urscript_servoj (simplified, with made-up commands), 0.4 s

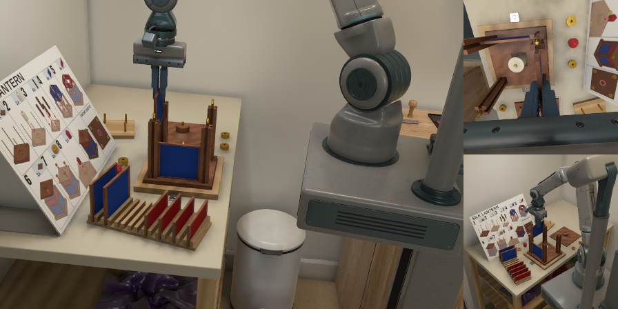R joints 30 28 34 110 -21 48 -83, 525 -22 210, 0 0 -100, 99 14 0, 4. Torso joints 549. Base. Camera 171 1045 619, 14 -89 -44, -98 -20 8
servoj([0.5260, 0.4851, 0.5993, 1.9279, -0.3615, 0.8329, -1.4479])
rq_move(246)
set_torso([0.549])
set_base([0.000, 0.000, 0.0000])

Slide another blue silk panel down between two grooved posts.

servoj([0.4497, 0.6153, 0.5064, 1.9748, -0.4697, 0.6635, -1.3592])
rq_move(255)
set_base([0.000, 0.000, -0.0002])
